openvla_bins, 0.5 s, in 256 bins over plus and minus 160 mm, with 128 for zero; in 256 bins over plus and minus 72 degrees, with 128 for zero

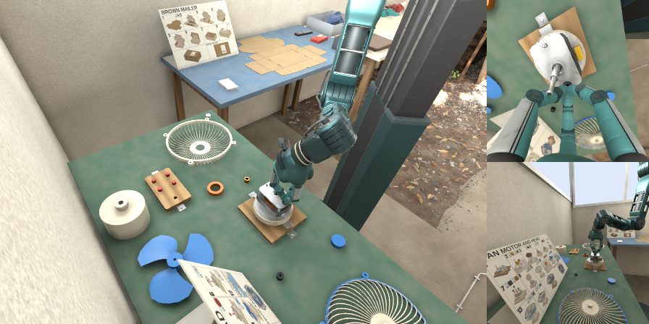R 119 96 738, -4 72 69, 95 23 -19, 0, tips 0 -7 152, 6 3 152, -6 3 152. Base. Camera 1479, 5 -72 -69

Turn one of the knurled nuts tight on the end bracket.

128 131 132 132 59 62 20 128 128 129 128 128 128 129 128 128 128 128 128
